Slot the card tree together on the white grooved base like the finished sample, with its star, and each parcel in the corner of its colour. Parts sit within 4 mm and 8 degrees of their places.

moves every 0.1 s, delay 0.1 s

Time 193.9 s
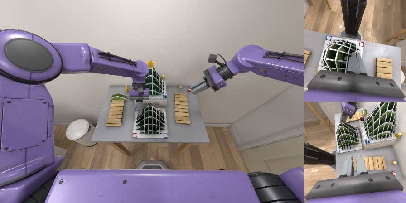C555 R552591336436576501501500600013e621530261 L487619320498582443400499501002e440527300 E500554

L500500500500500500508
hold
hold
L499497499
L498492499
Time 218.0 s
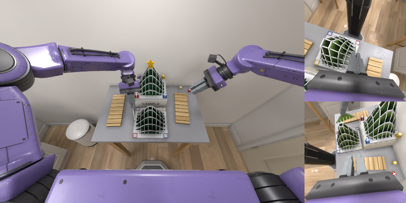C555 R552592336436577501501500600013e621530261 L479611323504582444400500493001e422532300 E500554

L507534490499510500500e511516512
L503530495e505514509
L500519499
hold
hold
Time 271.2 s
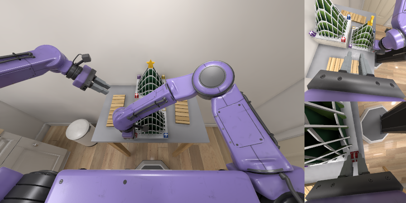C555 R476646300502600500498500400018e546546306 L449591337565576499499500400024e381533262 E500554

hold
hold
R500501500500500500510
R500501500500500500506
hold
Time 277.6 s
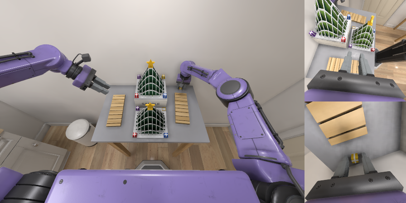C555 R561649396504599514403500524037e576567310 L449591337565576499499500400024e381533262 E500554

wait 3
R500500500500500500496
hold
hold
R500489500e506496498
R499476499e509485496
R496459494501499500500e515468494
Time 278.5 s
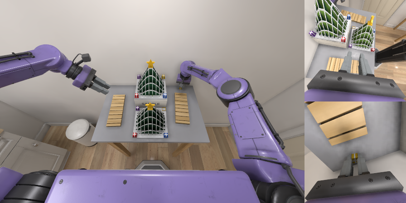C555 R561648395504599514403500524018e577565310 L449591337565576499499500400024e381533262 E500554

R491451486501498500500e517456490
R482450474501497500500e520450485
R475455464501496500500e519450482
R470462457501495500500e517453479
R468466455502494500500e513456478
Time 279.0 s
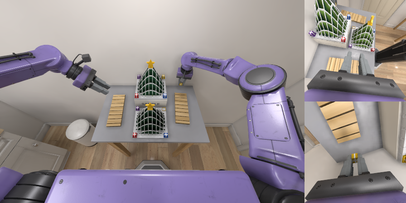C555 R554628387503598517402500520018e585544304 L449591337565576499499500400024e381533262 E500554

R467469453502494500500e509461478
R467469453502494499500e506463477
R467470452502494499500e503466478
R466472452502494500500e500469478
R464480450502494500500e497472480
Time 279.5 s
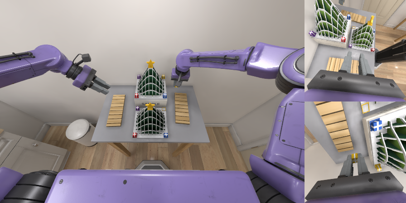C555 R541615369503598521401500512018e588531296 L449591337565576499499500400024e381533262 E500554

R464491450502494500500e493477483
R467510454502494500500e489485492
R472530461501495500500e484494501
R480548473e481505512
R488558484500498500500e479513518
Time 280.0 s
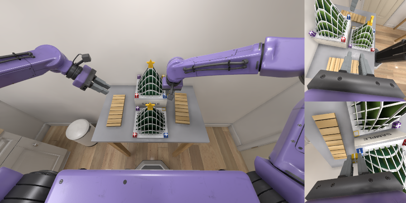C554 R526614349501597525400500503018e585521290 L449591337565576499499500400024e381533262 E500554

R495560493e480519521
R498557497e481521521
R500545499e485518517
R501533499e489514512
R500517499
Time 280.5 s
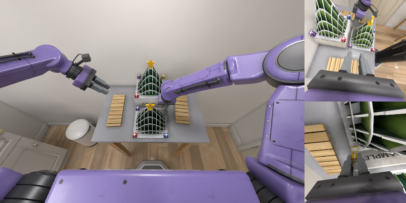C555 R523640344501597525400500502018e575530299 L449591337565576499499500400024e381533262 E500554

hold
R500501500
hold
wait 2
R499501501501500500500
R499503501
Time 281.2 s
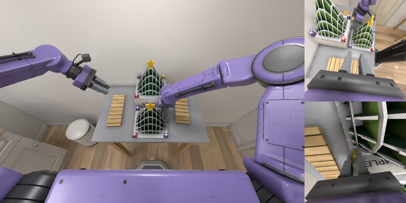C555 R523643344501597525400500501018e574531300 L449591337565576499499500400024e381533262 E500554

R500505500
R500505499
R500503498
R500502498498500501500
R500501499494500501500
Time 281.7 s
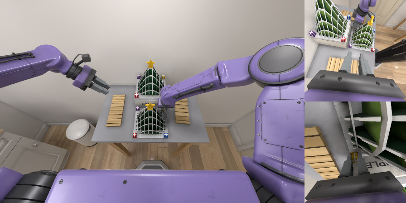C555 R523645344501596526400500501018e573531300 L449591337565576499499500400024e381533262 E500554

R500502500491500501500
R500503500491500500500
hold
R500501500498500500500
R500500500
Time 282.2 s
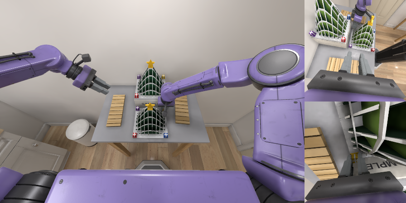C555 R523646344500599516400500502018e576535302 L449591337565576499499500400024e381533261 E500554

hold
hold
R500500500500500500510
R500500500500500500506
hold
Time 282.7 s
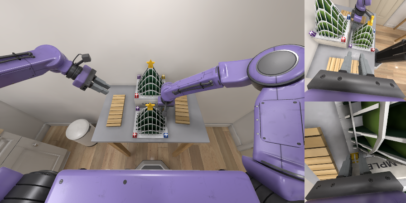C555 R523646344500599516400500502026e576535302 L449591337565576499499500400024e381533262 E500554

hold
hold
hold
hold
R500487500
R501472500e510488491
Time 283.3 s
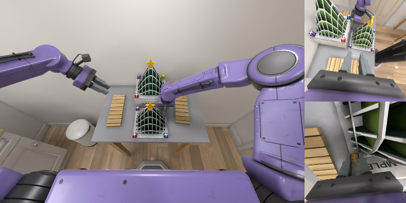C555 R523645344500599516400500502024e576535302 L449591337565576499499500400024e381533262 E500554

R503455499499501500500e518480484
R509446498498503501500e524478480
R517443495497507503500e531478475
R526445494496510504500e537481471
R534449491494513506500
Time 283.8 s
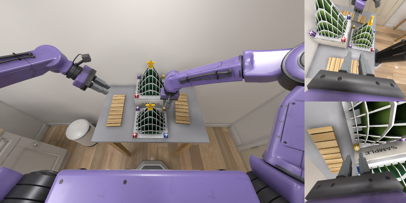C555 R527626343498599514400497506024e584528295 L449592337565576499499500400024e381533262 E500554

R540453491492515507526
R543455489491517508500
R543456489492517507500
R542457489492517507500e537500465
R540459490492515507500
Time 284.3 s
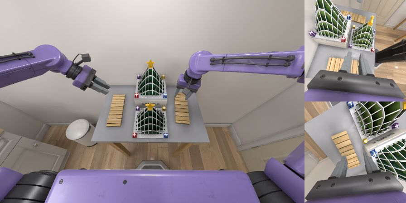C555 R545603338489599505406488532050e605522276 L449591337565576499499500400024e381533262 E500554

R533467492493513506500
R525476495495509504500
R514487497
R506494499498503500500
hold
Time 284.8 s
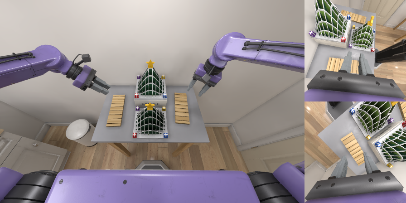C555 R555593336483598500412484545050e612524268 L449591337565576499499500400024e381533262 E500554

hold
hold
hold
hold
hold
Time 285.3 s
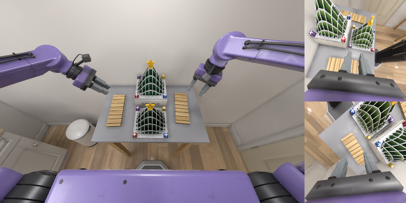C555 R555593336483599499412485546050e612523269 L449591337565576499499500400024e381533262 E500554

hold
hold
hold
hold
hold
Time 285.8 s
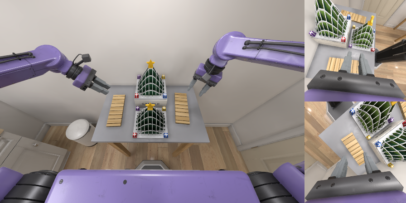C555 R555593336483599499412485546050e612523269 L449591337565576499499500400024e381533262 E500554

hold
hold
hold
hold
hold
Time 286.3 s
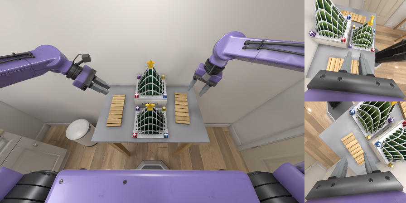C555 R555593336483599499412485546050e612523269 L449591337565576499499500400024e381533262 E500554

done
